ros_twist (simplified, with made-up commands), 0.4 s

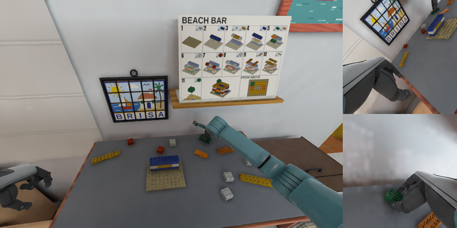R 613 -358 33, 21 15 -97, 60 -80 0, 16, tips 15 24 124, 16 67 125, 7 43 74. L 440 301 153, 0 0 -100, -91 42 0, 26, tips 15 -18 124, 15 -75 125, 6 -44 74. Base. Head -16 34. Camera 167 -25 547, 80 -23 -56, -28 -96 0

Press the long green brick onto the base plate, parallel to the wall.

right_twist: {linear: {x: -0.063, y: 0.105, z: 0.068}, angular: {x: 0.00, y: 0.00, z: 0.29}}
right_gripper: {position: 0.000}
right_thumb: {thumb_x: 0.003, thumb_y: 0.031, thumb_z: -0.010}
right_index: {index_x: 0.005, index_y: -0.029, index_z: -0.012}
right_middle: {middle_x: 0.000, middle_y: 0.000, middle_z: -0.009}
left_twist: {linear: {x: 0.000, y: 0.000, z: 0.000}, angular: {x: 0.00, y: 0.00, z: 0.00}}
left_gripper: {position: 0.026}
left_thumb: {thumb_x: 0.000, thumb_y: 0.000, thumb_z: 0.000}
left_index: {index_x: 0.000, index_y: 0.000, index_z: 0.000}
left_middle: {middle_x: 0.000, middle_y: 0.000, middle_z: 0.000}
cmd_vel: {linear: {x: 0.000, y: 0.000}, angular: {z: 0.000}}
head: {pan: 0.00, tilt: 0.00}
